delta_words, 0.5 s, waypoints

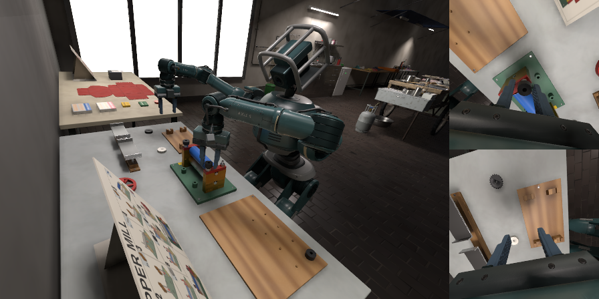R -243 363 1010, 0 100 1, 83 0 55, 55. L -11 392 613, -1 100 0, -97 -1 24, 36. Base. Camera 522, 5 48 88, 99 -11 0

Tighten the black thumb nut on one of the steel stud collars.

L away 1 ccw 18 close 14 B500500500
